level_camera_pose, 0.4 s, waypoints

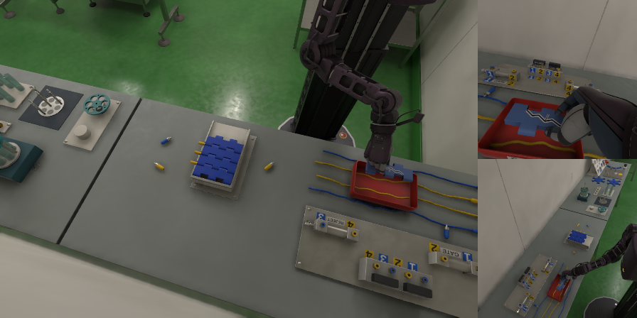R 426 714 317, 42 87 -26, -52 0 -85, 11, tips 14 23 104, 12 55 105, 6 38 53, -9 36 47, -18 35 43. Base. Camera 808, -2 90 44, 100 2 0
R607679329542587474448500415011t500500500i500500500m500500500r500500500l500500500 B500500500

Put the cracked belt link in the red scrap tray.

R609684323542587473444501417000t502528489i506472488
